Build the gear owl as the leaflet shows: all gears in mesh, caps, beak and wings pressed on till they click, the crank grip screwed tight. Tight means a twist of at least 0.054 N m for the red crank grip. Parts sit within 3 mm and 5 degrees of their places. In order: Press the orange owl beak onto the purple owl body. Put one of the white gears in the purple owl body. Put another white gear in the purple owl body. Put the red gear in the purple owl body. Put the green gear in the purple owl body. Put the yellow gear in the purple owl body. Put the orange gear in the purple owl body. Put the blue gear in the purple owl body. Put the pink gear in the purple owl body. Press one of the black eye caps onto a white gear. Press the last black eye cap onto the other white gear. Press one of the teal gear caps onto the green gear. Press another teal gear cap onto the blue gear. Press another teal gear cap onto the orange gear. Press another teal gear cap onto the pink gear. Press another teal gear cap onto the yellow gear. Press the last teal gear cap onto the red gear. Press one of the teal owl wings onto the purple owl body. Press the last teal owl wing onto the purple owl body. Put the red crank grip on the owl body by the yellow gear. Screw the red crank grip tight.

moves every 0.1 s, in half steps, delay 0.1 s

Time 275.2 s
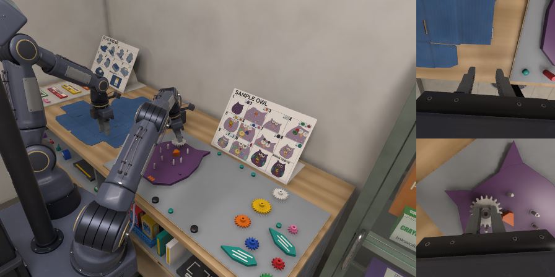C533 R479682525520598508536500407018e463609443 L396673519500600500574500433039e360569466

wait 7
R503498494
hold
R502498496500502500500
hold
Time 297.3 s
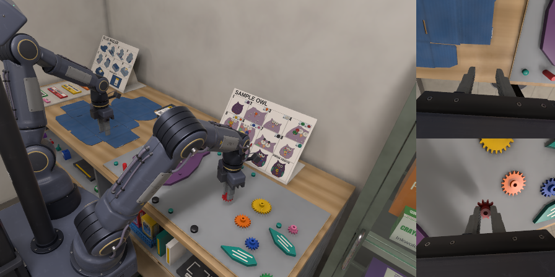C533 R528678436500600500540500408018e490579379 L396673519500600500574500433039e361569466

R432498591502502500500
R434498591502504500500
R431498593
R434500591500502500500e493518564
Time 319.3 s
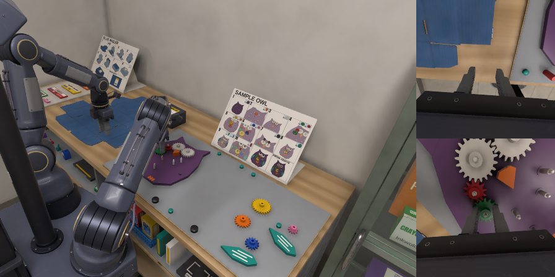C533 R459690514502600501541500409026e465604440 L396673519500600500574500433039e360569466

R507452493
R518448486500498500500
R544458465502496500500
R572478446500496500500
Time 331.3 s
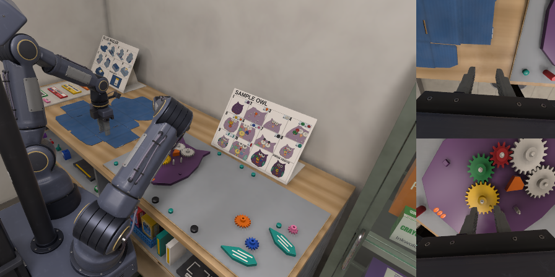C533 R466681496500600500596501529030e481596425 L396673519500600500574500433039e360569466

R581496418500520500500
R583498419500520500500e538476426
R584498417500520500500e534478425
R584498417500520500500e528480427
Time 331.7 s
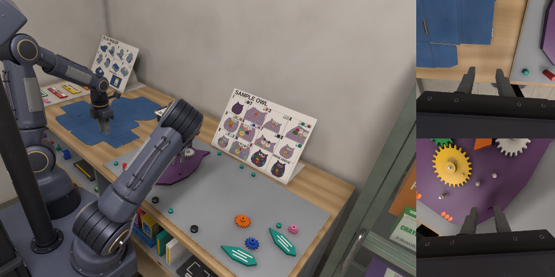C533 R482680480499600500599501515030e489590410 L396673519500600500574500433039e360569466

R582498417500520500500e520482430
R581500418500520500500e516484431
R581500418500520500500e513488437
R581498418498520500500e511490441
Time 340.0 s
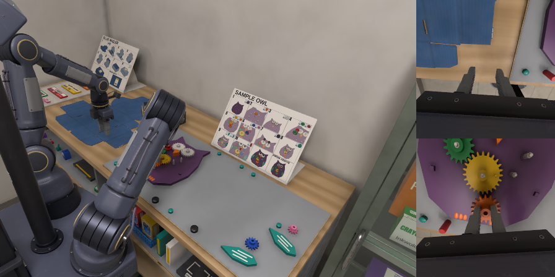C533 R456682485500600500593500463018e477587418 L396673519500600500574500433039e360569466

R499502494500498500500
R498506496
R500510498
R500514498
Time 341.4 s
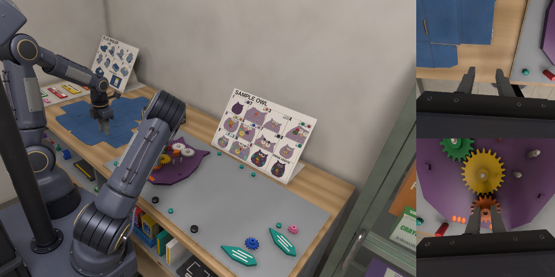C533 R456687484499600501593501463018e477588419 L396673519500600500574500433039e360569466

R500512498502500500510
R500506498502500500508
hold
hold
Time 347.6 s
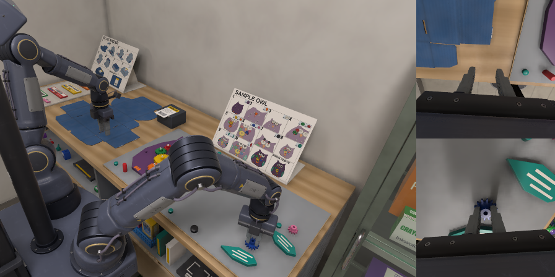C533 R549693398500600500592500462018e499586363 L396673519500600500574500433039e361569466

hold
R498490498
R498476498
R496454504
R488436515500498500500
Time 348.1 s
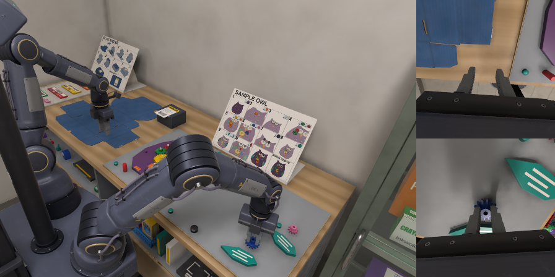C533 R549690398500600500592500462018e498585362 L396673519500600500574500433039e361569466

R472434533500496500500
R453448557500494500500
R439466576500494500500
R432484585500494500500
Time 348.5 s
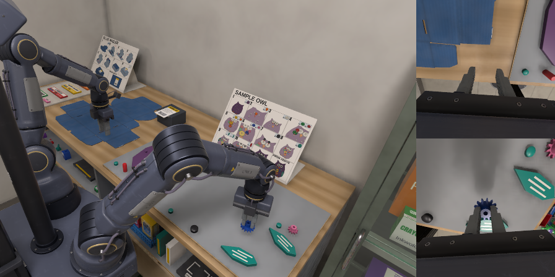C533 R543679407500600500594500465018e492580363 L396673519500600500574500433039e361569466

R432494585500494500500
R430498587502494500500
R430498587502494500500
R432498583500494500500
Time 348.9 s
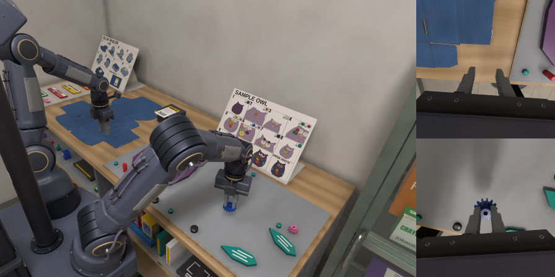C533 R529678425500600501595500468018e490579368 L396673519500600500574500433039e361569466

R430500585500494502500
R432500585500494500500
R432498587502494500500
R432498587502494500500e508514553
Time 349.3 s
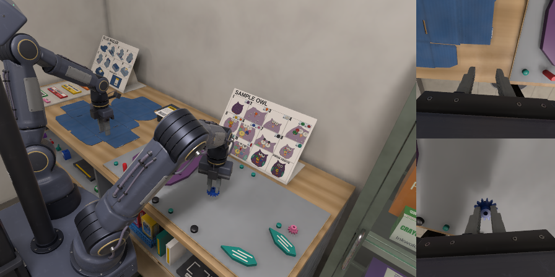C533 R515678442500600500596500473018e491580377 L396673519500600500574500433039e361569466

R430498587
R432498585500496500500
R432498585500494500500
R430500585500494500500
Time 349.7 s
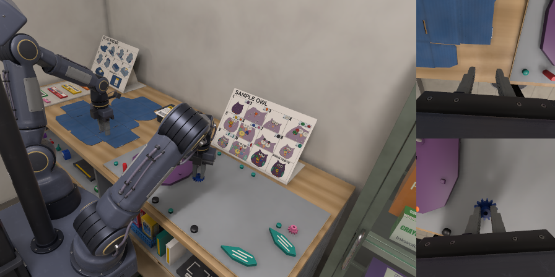C533 R501677461500600500597500476018e492582389 L396673519500600500574500433039e360569466

R432500585502494500500
R430498587502494500500
R432498585502494500500
R432500585500494500500
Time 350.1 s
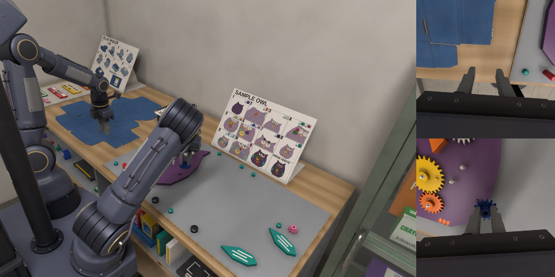C533 R487677479500600500598500480018e489586404 L396673519500600500574500433039e360569466

R442508572500494500500
R456520553
R475522529502498500500
R491516511
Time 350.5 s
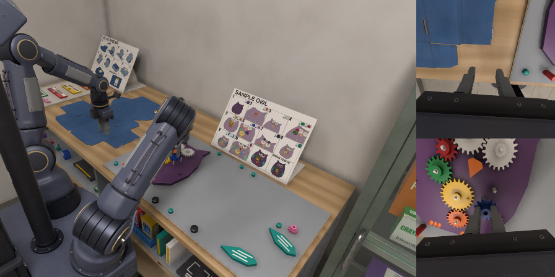C533 R476680492500600500599500483018e484592419 L396673519500600500574500433039e360569466

R498506502
hold
hold
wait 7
R500500496e508504499
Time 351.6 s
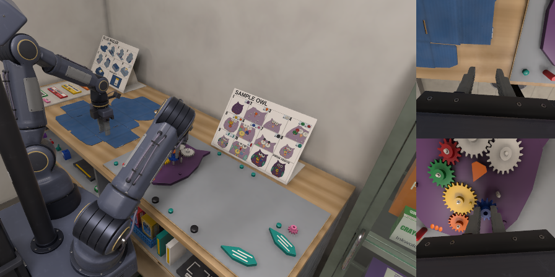C533 R475682493500600500599500483018e483593421 L396673519500600500574500433039e360569466

hold
R500500496
R500498496
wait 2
R500506498
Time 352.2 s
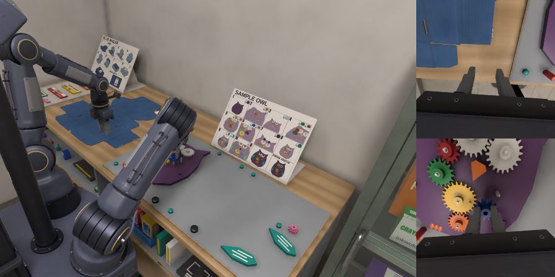C533 R476682493500600500599501483018e484594420 L396673519500600500574500433039e361569466

R498514498
R498518498
R498516498
hold
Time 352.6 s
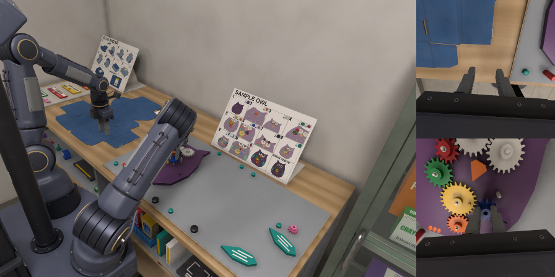C533 R475684493500600500599500483018e484595421 L396673519500600500574500433039e361569466

R500502496
hold
hold
hold
R500508498500548500500
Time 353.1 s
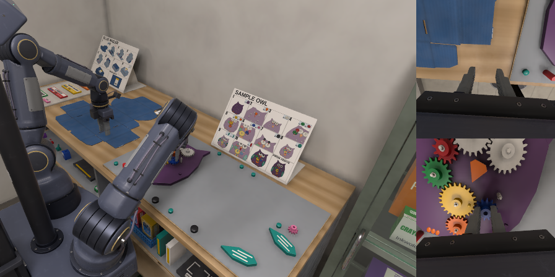C533 R475686493499600501599501483018e485595421 L396673519500600500574500433039e361569466

R500518498500590500500
R500518498500574500500
R500512498500530500510
R500506496500504500508
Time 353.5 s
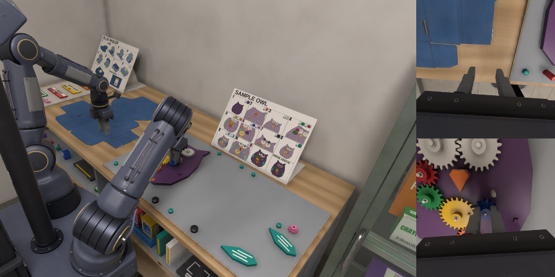C533 R475689493499600501582501443018e482594423 L396673519500600500574500433039e361569466

hold
hold
R500498498
hold
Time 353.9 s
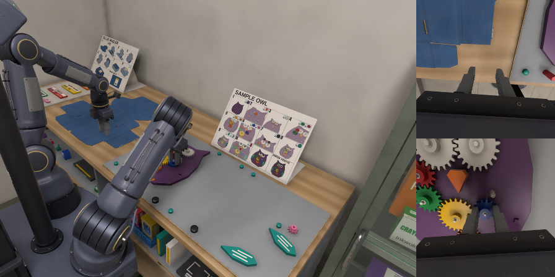C533 R475690493500600500582501443026e481594423 L396673519500600500574500433039e361569466

R498496498
R498484498
R502468496500500500504
R513454489
R527450479500498500500
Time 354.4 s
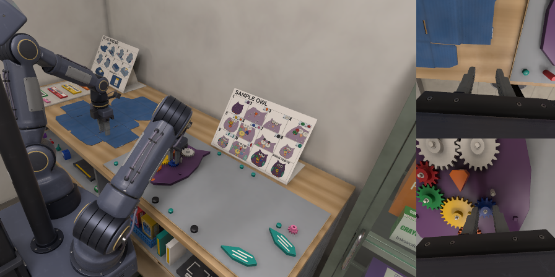C533 R476686493500600500582501443026e481593422 L396673519500600500574500433039e361569466

R555464458500496500500
R579484440500496500500
R594496432500496500500
R594500432500494500500e543496440
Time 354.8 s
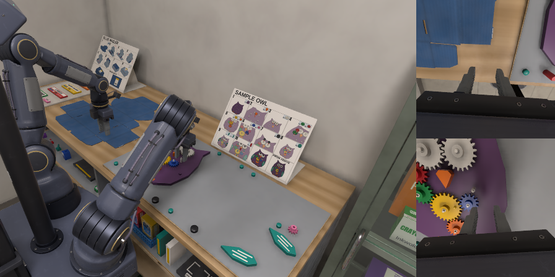C533 R486679485500600500583500445030e485589413 L396673519500600500574500433039e361569466

R594500430500494500500
R592498430500494500500
R592498432500496500500
R592498432500496500500
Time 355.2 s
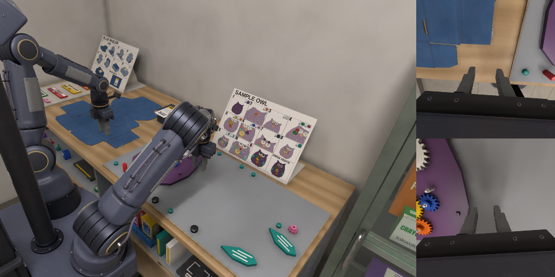C533 R505679472499600501586501449030e493588401 L396673519500600500574500433039e360569466

R594500432498494500500
R594498432498494500500
R592498432500496500500
R592498432500496498500
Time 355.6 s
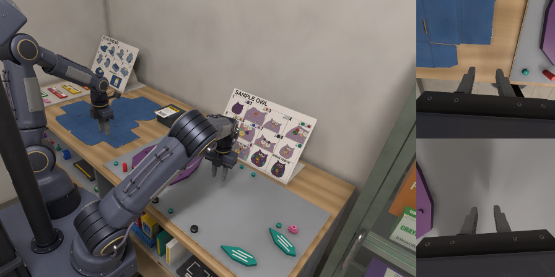C533 R525680458499600500588501452030e498588392 L396673519500600500574500433039e360569466

R594500430500494498500
R594498432500494500500
R592498434500496500500
R592498432500496498500
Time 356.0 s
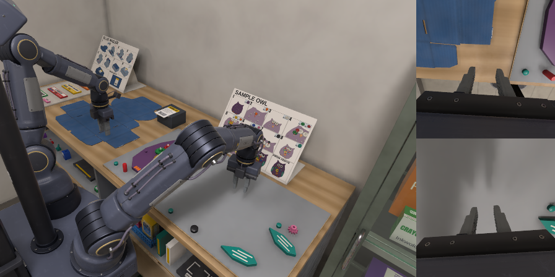C533 R544679444499600501589501455030e502591385 L396673519500600500574500433039e360569466

R592500432500494498500e531532477
R592500434500494500500e534540480
R592500434498496500500
R592500432498496498500
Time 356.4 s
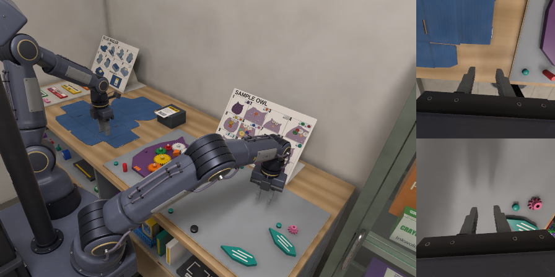C533 R564679431499600501591501459030e508597380 L396673519500600500574500433039e360569466

R590504434500494498500
R585512437
R561528454500496500500
R535540474
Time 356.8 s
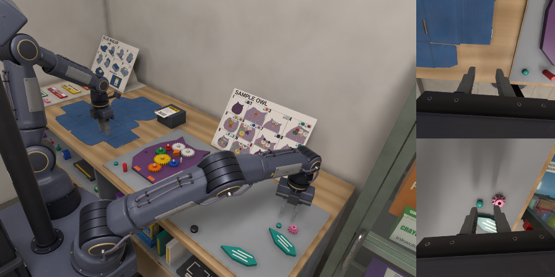C533 R583681417499600501592501462030e516607379 L396673519500600500574500433039e360569466

R513532489
R502516496
hold
hold
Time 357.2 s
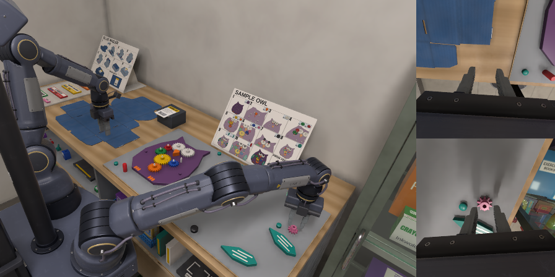C533 R588687413499600500593501463030e519613379 L396673519500600500574500433039e360569466

hold
R498498500
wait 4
R496498502
hold
hold
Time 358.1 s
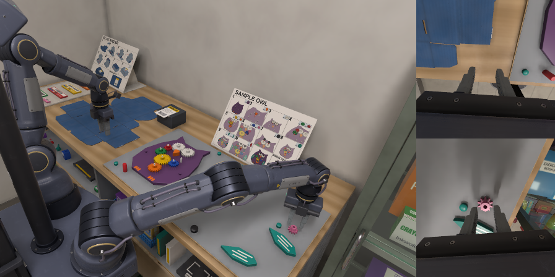C533 R587687414499600500593501463030e519613379 L396673519500600500574500433039e360569466

hold
R498514500500500498500
R498528500
R498530500
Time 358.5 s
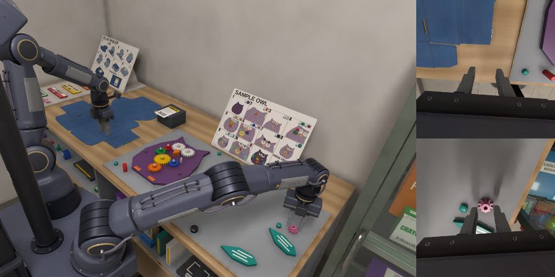C533 R587689414500600500593500463030e519613379 L396673519500600500574500433039e360569466

R500520500
hold
R498500498
R498498498500500500470
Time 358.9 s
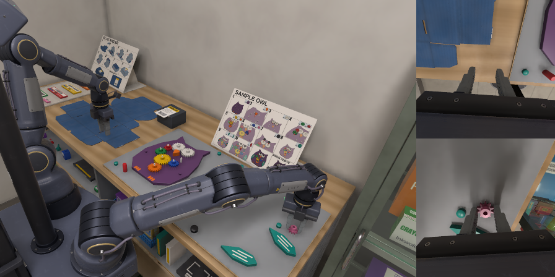C533 R588693414500600500593500463030e519615379 L396673519500600500574500433039e360569466

R498498500
hold
hold
hold
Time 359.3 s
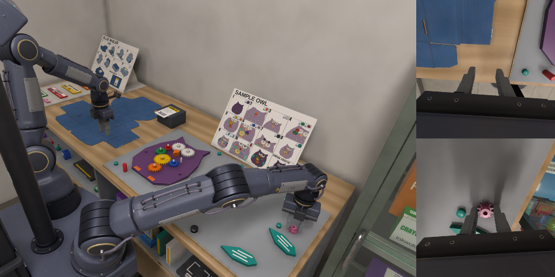C533 R588693414500600500593500463024e519615380 L396673519500600500574500433039e360569466

hold
R498496498
R498482498
R496464500
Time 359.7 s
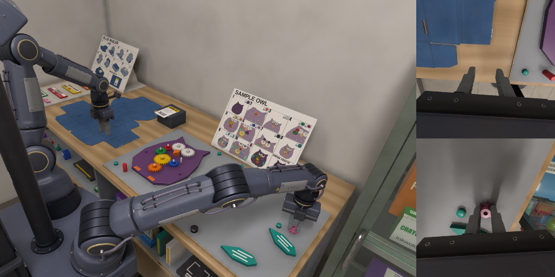C533 R588693414500600500593500463018e519615380 L396673519500600500574500433039e360569466

R487444507
R476432517
R452438537
R430456555
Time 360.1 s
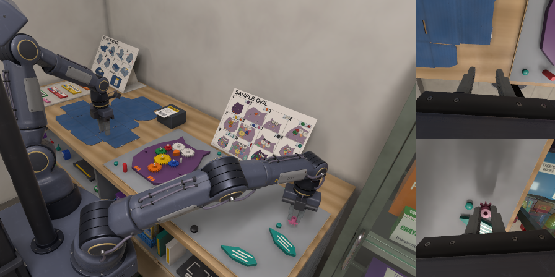C533 R585682416500600500593500463018e517610379 L396673519500600500574500433039e360569466

R416478565500498500500
R410490568e471458507
R410496570
R412498569
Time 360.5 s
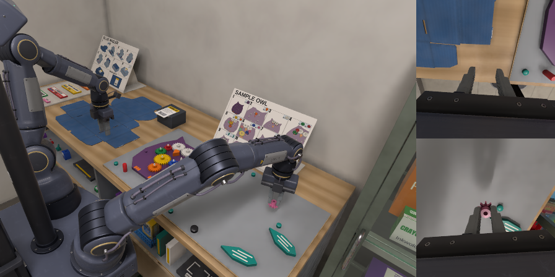C533 R568678430501600500593499463018e510599381 L396673519500600500574500433039e360569466

R412498571
R412498567
R412498569
R410498568
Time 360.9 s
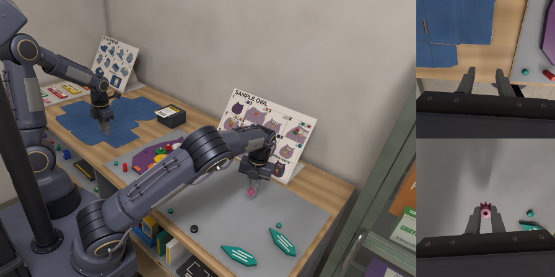C533 R550678444500600500593500463018e505593385 L396673519500600500574500433039e360569466

R412498569500498500500
R412498569
R414498569
R414498567e486502539
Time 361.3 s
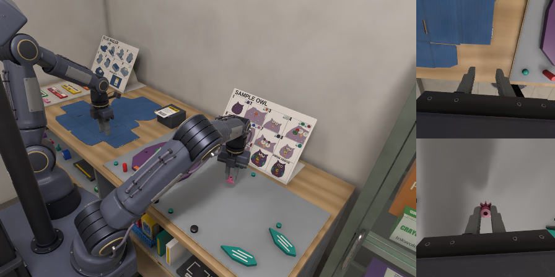C533 R532677459501600500593499464018e500590392 L396673519500600500574500433039e360569466

R414500567
R412500569
R410498570502498500500
R414498567
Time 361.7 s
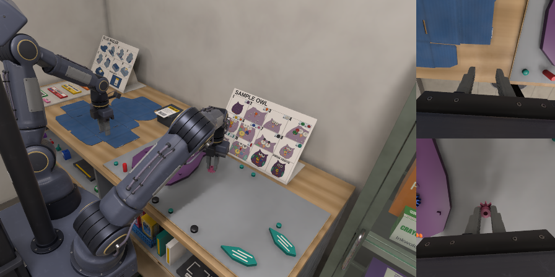C533 R513678473501600500593499464018e496591401 L396673519500600500574500433039e360569466

R414498567
R414498567
R414500567
R417504563
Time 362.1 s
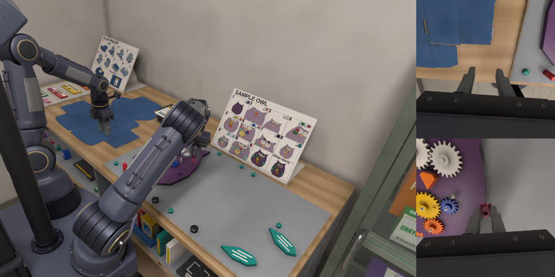C533 R496677488501600500594499465018e490592412 L396673519500600500574500433039e360569466

R432514551
R456522533
R480520516
R494512503
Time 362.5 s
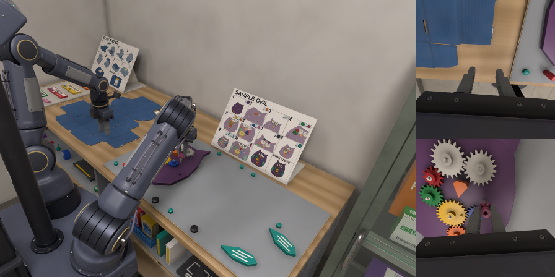C533 R483681497501600500594500465018e484596423 L396673519500600500574500433039e360569466

hold
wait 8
R500498496
hold
hold
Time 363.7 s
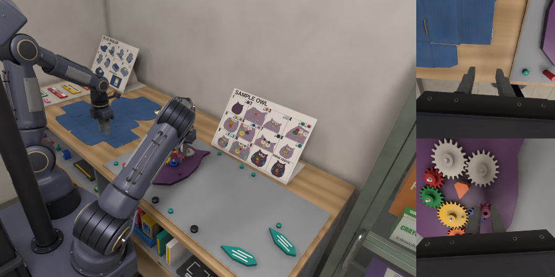C533 R483682498500600500594500465018e483596423 L396673519500600500574500433039e360569466

hold
R500506498500500502500
R498514498500500504500
R498518498
R498514498
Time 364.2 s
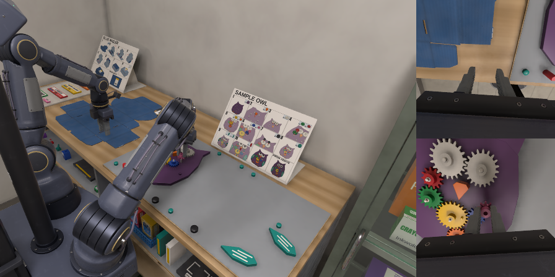C533 R483683497499600500594501465018e484597424 L396673519500600500574500433039e360569466

R500508498
hold
hold
hold
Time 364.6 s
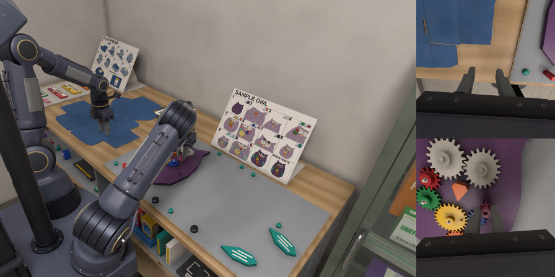C533 R483686498499600500594501465018e484598424 L396673519500600500574500433039e360569466

hold
R500508498
R498518498502502500500
R498520498
R500512498502500500510
R500504498500500500508
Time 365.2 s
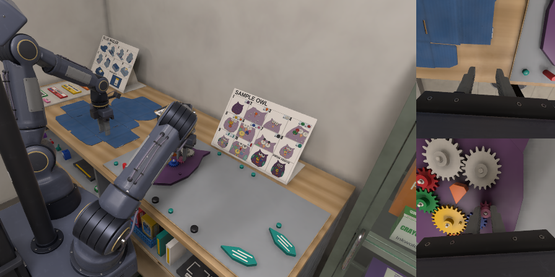C533 R483689498499600501593502464018e485599425 L396673519500600500574500433039e360569466

hold
hold
R500496498
R500484498
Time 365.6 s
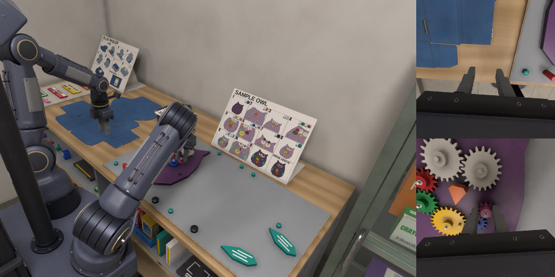C533 R483689498498600501593502464026e485599425 L396673519500600500574500433039e360569466

R501468494500500500512 L502498496
R503458476e509480473 L512500485
R507456455e513468455 L524502468
R517470423 L545504443
